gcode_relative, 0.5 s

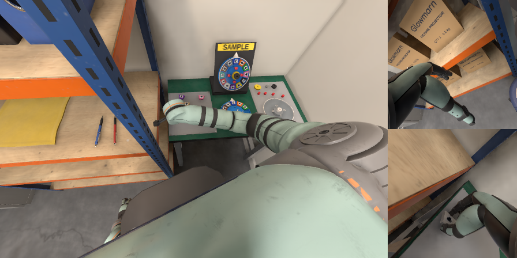R 458 -108 324, 0 0 -100, 98 -21 0, 10, tips 13 24 104, 13 55 105, 5 37 60. L 177 244 81, -1 0 -100, -100 0 1, 81, tips 13 10 103, 18 -89 104, 3 -90 105. Base. Camera 101 -29 904, 39 -22 -89, -42 -91 4

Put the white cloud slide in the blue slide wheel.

T1 G91 G1 X-17.2 Y-26.6 Z43.2 A0.0 B0.1 C24.3 S0.0
T1 M100 (thumb) 0.1 1.5 0.1
T1 M100 (index) 0.1 -0.9 0.2
T1 M100 (middle) 0.1 0.1 -2.5
